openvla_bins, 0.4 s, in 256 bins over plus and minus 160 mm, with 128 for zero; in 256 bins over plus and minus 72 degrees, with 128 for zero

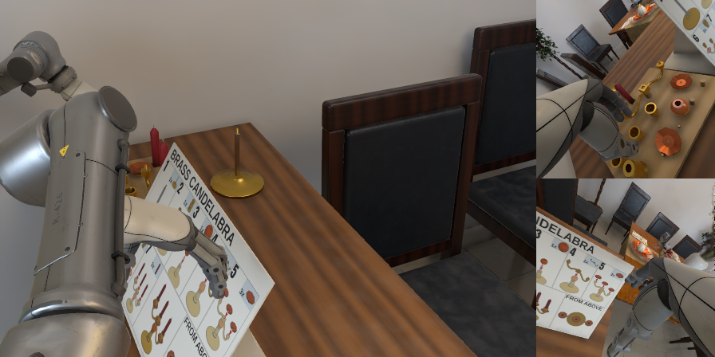R -129 132 758, -2 85 53, 97 -12 22, 104, tips 9 -10 133, 25 112 135, 7 113 135, -11 113 131. L -370 -73 1340, -2 85 52, -100 -3 1, 43, tips 14 -21 134, 26 -80 135, 6 -80 136, -11 -43 71. Base. Camera 806, 2 -85 -53

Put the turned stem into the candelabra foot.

128 128 128 128 128 128 255 128 128 128 128 128 128 128 128 128 128 128 128 103 116 164 128 128 128 106 128 128 128 128 128 128 128 128 128 128 128 128 128 128 128
